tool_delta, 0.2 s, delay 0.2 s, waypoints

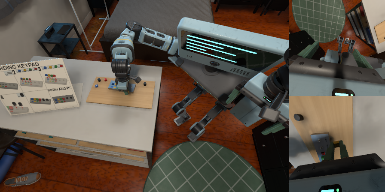R -136 693 484, 0 100 -1, -9 -1 -100, 17. L 286 393 181, 0 100 0, -56 0 83, 110. Base. Camera 766, -4 84 54, 100 4 0

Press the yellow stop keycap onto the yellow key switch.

R432440500501500513483 L500500500 B500500500
